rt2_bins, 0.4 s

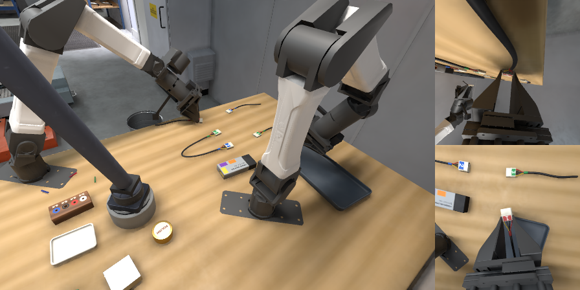R 277 -375 71, 24 37 -90, 87 -50 2, 20. L 393 -66 13, 10 -73 -67, 99 14 0, 22. Camera -273 -209 464, 76 7 -64, 13 -99 6

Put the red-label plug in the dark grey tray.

0 103 101 114 133 130 113 222 128 127 128 127 127 127 214
